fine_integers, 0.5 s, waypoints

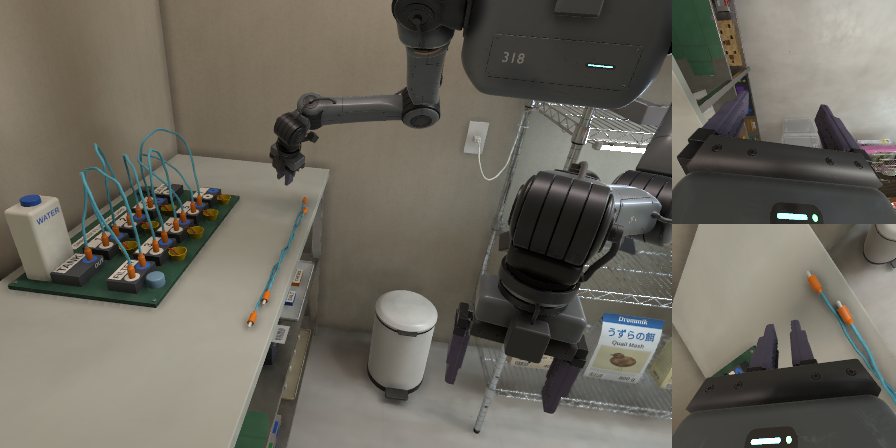R -168 -618 103, -43 -27 -86, 21 89 -39, 21. L 534 -31 226, 0 0 -100, 0 100 0, 94. Base. Camera 905 -124 590, -84 -25 -48, -32 95 6
-16792,-61750,10261,-4150,-26614,4878,2142,53432,-3060,22553,-1,-31411,3,9400,0,0,0

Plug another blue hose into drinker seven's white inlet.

-22134,-57252,5946,298,-24496,489,2142,53442,-3060,22554,-2,-31412,-4,9400,11,-1,0
